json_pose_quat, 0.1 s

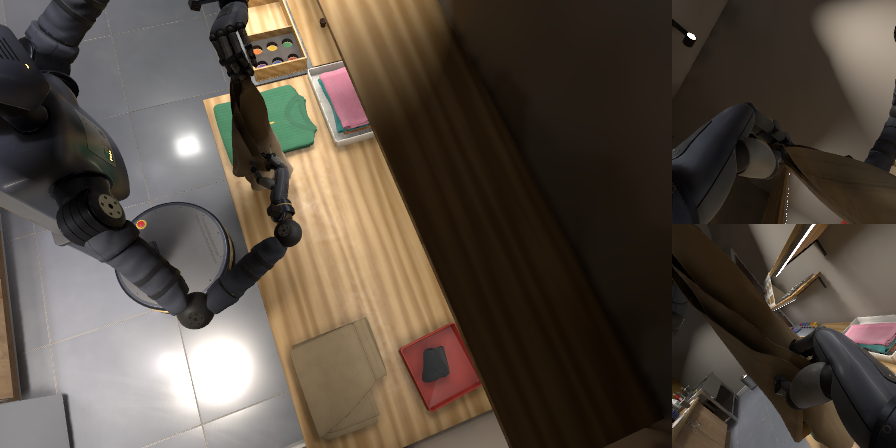R 460 -185 1149, -44 89 -14, 87 46 18, 5, tips 17 41 120, 21 59 123, 4 63 124, -13 62 121, -27 64 110. L 486 -131 1433, -1 -79 -61, 57 50 -65, 0, tips 9 -53 118, 21 -55 126, 2 -61 127, -12 -49 122, -28 -51 109. Base. Camera 371 -701 2136, 20 25 -95, 89 -45 7
{"right": {"position": [0.460, -0.185, 1.149], "rotation": [0.527, -0.337, -0.674, -0.394], "gripper": 0.005, "thumb": [0.017, 0.041, 0.120], "index": [0.021, 0.059, 0.123], "middle": [0.004, 0.063, 0.124], "ring": [-0.013, 0.062, 0.121], "little": [-0.027, 0.064, 0.110]}, "left": {"position": [0.486, -0.131, 1.433], "rotation": [0.128, 0.272, 0.856, -0.420], "gripper": 0.000, "thumb": [0.009, -0.053, 0.118], "index": [0.021, -0.055, 0.126], "middle": [0.002, -0.061, 0.127], "ring": [-0.012, -0.049, 0.122], "little": [-0.028, -0.051, 0.109]}, "base": [0.000, 0.000, 0.000]}

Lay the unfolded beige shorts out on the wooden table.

{"right": {"position": [0.461, -0.185, 1.149], "gripper": 0.000, "thumb": [0.018, 0.059, 0.113], "index": [0.020, 0.048, 0.120], "middle": [0.004, 0.056, 0.122], "ring": [-0.013, 0.059, 0.121], "little": [-0.028, 0.061, 0.110]}, "left": {"thumb": [0.019, -0.077, 0.103], "index": [0.020, -0.032, 0.114], "middle": [0.005, -0.044, 0.119], "ring": [-0.012, -0.050, 0.122], "little": [-0.027, -0.051, 0.109]}}
